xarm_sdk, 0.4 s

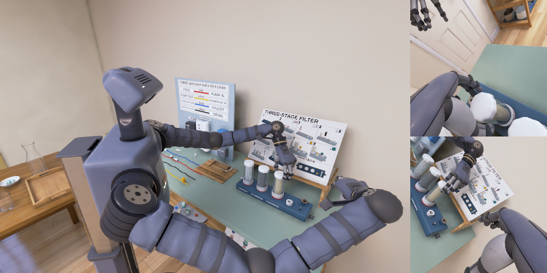R 698 -141 259, 29 31 -91, 22 90 38, 96, tips 15 -12 123, 21 106 124, 4 106 125, -13 107 122, -28 104 102. L 650 160 166, -1 2 -100, -14 99 2, 61, tips 16 -8 125, 24 -85 126, 7 -84 126, -10 -41 60, -21 -39 54. Base. Camera 213 -602 742, 9 91 -41, 99 -12 -3
right.set_servo_cartesian([698.1, -141.2, 259.3, 157.5, 10.9, 161.5])
right.set_gripper_position(850)
right.move_thumb(15.0, -12.0, 123.1)
right.move_index(21.1, 105.7, 124.2)
right.move_middle(4.0, 106.3, 125.3)
right.move_ring(-12.5, 106.7, 121.6)
right.move_little(-28.1, 104.4, 102.2)
left.set_servo_cartesian([649.9, 160.4, 166.3, 179.1, -0.2, -171.9])
left.set_gripper_position(540)
left.move_thumb(16.0, -8.5, 124.7)
left.move_index(24.0, -84.8, 125.8)
left.move_middle(6.6, -84.0, 125.7)
left.move_ring(-9.6, -40.8, 60.4)
left.move_little(-21.4, -39.1, 54.5)
base.move(0.0, 0.0, 0.0)

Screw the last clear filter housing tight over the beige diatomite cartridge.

right.set_servo_cartesian([697.5, -140.7, 259.8, 157.5, 11.0, 161.5])
left.set_servo_cartesian([649.0, 160.3, 166.5, 179.5, -0.3, -126.9])
left.set_gripper_position(533)
left.move_thumb(15.4, -9.5, 124.7)
left.move_index(23.3, -84.5, 125.8)
left.move_middle(6.5, -84.6, 125.7)
left.move_ring(-9.9, -41.0, 64.2)
left.move_little(-21.5, -39.2, 57.3)
base.move(-0.2, 0.1, 0.0)
